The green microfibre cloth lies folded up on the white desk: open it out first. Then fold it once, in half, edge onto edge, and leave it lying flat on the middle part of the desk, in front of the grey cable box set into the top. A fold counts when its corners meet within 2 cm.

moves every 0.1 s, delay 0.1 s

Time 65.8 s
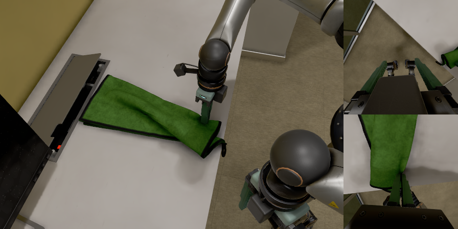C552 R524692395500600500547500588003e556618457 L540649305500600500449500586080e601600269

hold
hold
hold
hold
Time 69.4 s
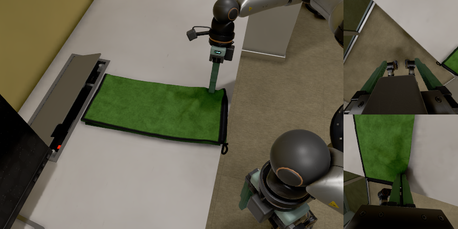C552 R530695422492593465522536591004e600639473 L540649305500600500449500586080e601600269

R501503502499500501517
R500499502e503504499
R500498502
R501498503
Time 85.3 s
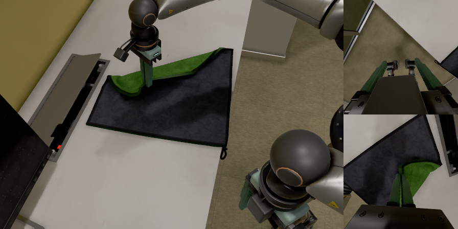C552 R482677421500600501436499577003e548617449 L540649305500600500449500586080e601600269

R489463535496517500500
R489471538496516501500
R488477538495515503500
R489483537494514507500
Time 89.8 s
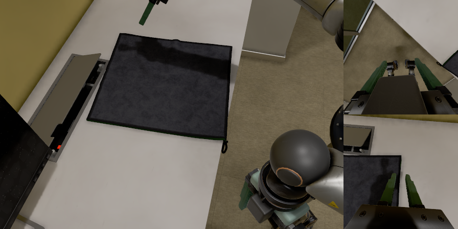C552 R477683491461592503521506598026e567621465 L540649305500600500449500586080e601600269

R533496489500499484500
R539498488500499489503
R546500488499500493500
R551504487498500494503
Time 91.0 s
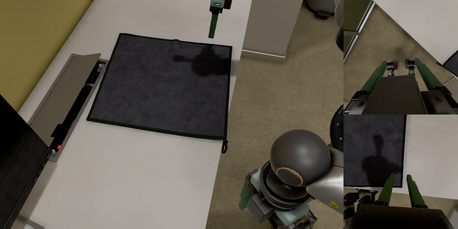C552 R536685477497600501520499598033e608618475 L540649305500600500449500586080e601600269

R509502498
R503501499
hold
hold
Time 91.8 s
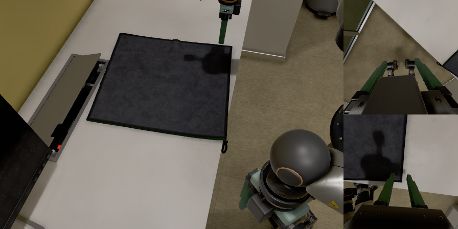C552 R542692477500600500517500598033e612619475 L540649305500600500449500586080e601600269

R501523503
R500518501500499500500
R500510500
R500505500
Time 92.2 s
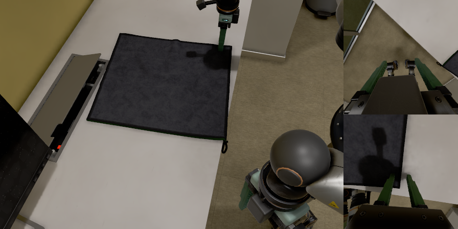C552 R542700479500600500515500599033e610620475 L540649304500600500449500586080e601600269

hold
hold
R500502500
R500499500500500499490
R500499499
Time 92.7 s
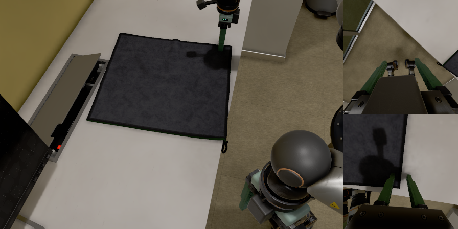C552 R542699479500600500515500599033e610620475 L540649304500600500449500586080e601600269

R500500498501500500486
R500500497
R500500497500500500493
R499500497500500500493
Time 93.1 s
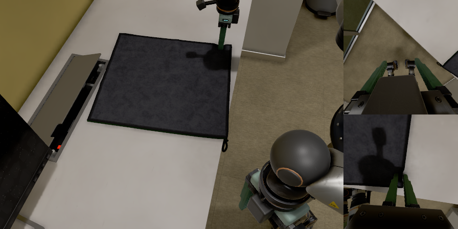C552 R542699478500600500515500599013e610620475 L540649305500600500449500586080e601600269

R499500497
hold
R500499499500500500495
R500492498e503502500
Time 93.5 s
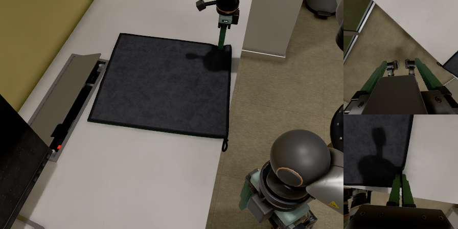C552 R542699477500600500515500599003e610619475 L540649305500600500449500586080e601600269

R500483496
R499480496
R500482496
R500489497
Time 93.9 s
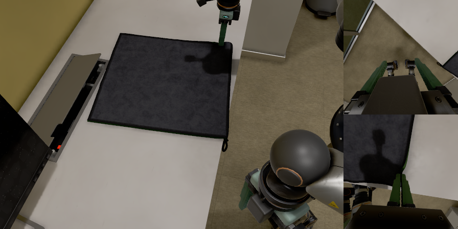C552 R542692475500600500515500599002e611618475 L540649305500600500449500586080e601600269

hold
hold
hold
hold
R499491497497500500500
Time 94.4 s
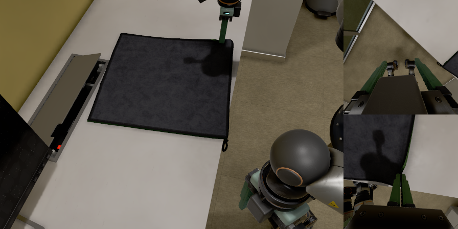C552 R542690475500600500515500599002e611618475 L540649305500600500449500586080e601600269

R499480492494500501500
R499467487490501502500e505502499
R498459481487500502500e504503500 Le500500500
R497458475489500502500e500501500 Le500500500
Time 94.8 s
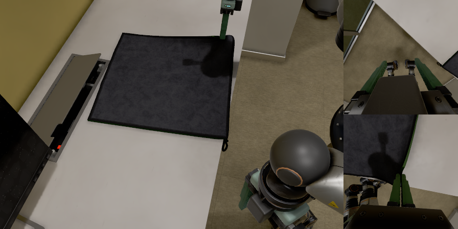C552 R541680470498599489515511598002e613618475 L540649305500600500449500586080e601600269

R496460469492500501500e497497500
R495464463494500501500e493498501
R494470459496500500500
R493476456
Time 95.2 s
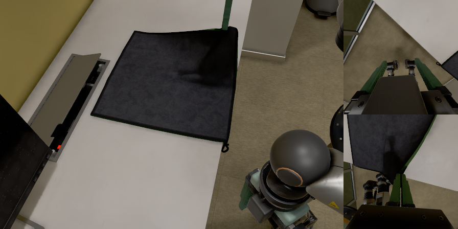C552 R539663456496598479515522596002e610617475 L540649305500600500449500586080e601600269

R493482453501500499500
R493488451503500499500
R492494450504500499500e468498500
R492501450505500499500e460499497
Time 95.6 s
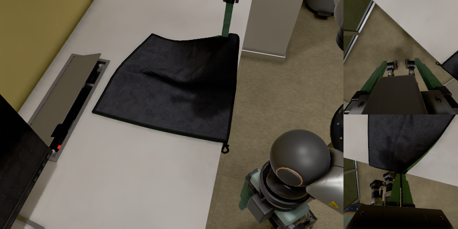C552 R537657439497598481515519597002e603615475 L540649305500600500449500586080e601600269

R492506451506500499500e455500494
R492512452507500498500
R492518454508500498500
R492524457509500498500
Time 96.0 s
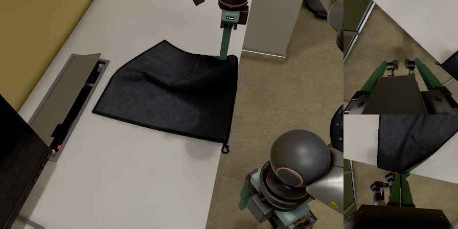C552 R534659418499600491515509598002e584615472 L540649305500600500449500586080e601600269

R493528461510501498500
R495531466513501497500
R495533471515500497500
R496535476516500498500
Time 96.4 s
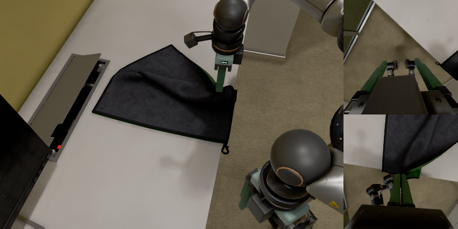C552 R531672400503599511515489598002e554622456 L540649305500600500449500586080e601600269

R497534480516500498500e464518461
R498528485513500499500e474515466
R498518490509500499500
R500509495
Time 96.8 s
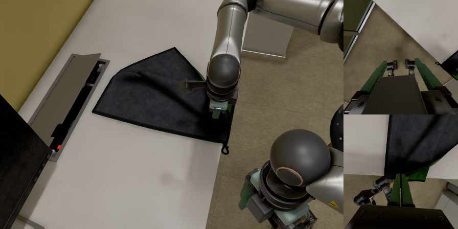C552 R530684392505595530514469594002e544628443 L540649305500600500449500586080e601600269

R499503498501500500500
R500500500
hold
R500501499
R499506495501504500500
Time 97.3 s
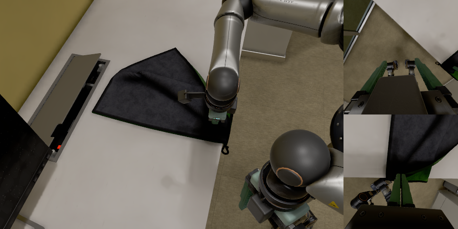C552 R530687391505594534514466593002e542630440 L540649305500600500449500586080e601600269

R498512492503507499500e492503486
R498516490504508498500e490501483
R498516490504507499500e490499482
R498515492504504500500e492501484
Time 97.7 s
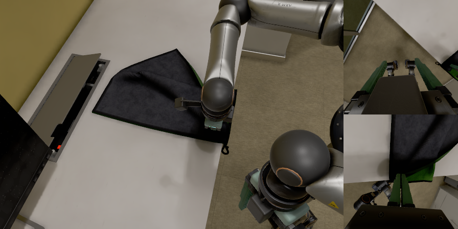C552 R529691388510592537521462590002e539631435 L540649305500600500449500586080e601600269

R499512494503501499500e494501487
R500507497
R500502499500500500500
hold
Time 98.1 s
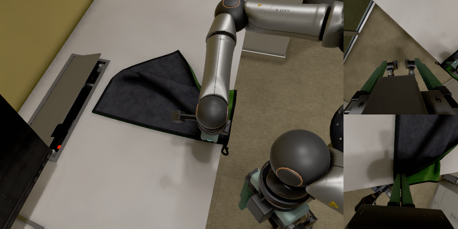C552 R529696386512591541524458587002e537631430 L540649305500600500449500586080e601600269

hold
hold
R500500499500500500512
R499499499500500500524
R499499498
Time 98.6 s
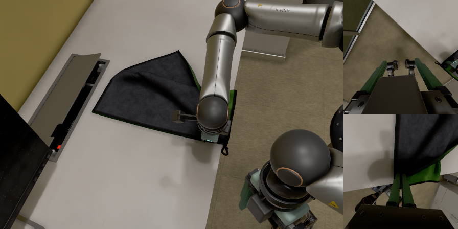C552 R529696385512591540524458588009e537631430 L540649305500600500449500586080e601600269

R499498498
R499497497
R499495496e497494495
R498487494e496489494
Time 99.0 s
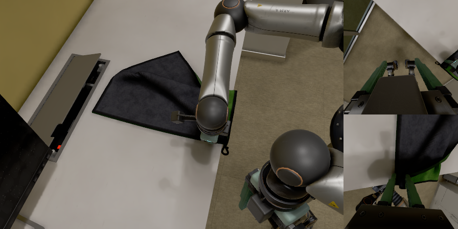C552 R528695384512591540524458588026e537631429 L540649305500600500449500586080e601600269

R496479495499501501500e497484497
R495479508495504503500e506480518
R494484524489507505500
R494487535486508506500
